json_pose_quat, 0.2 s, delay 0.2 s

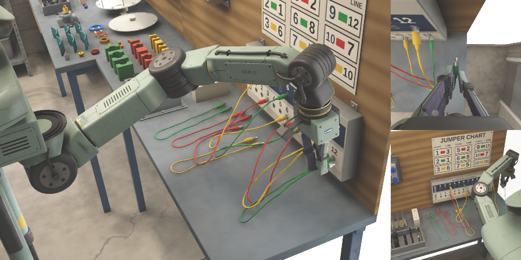R 735 -347 173, 14 -1 -99, -9 -100 0, 11. Base. Camera 177 -955 829, 34 75 -56, 88 -46 -9
{"arm": {"position": [0.735, -0.347, 0.173], "rotation": [0.002, 0.996, -0.045, 0.071], "gripper": 0.011}, "base": [0.000, 0.000, 0.000]}

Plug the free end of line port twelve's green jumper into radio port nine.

{"arm": {"position": [0.756, -0.263, 0.214], "rotation": [0.001, 0.997, -0.039, 0.064], "gripper": 0.000}}
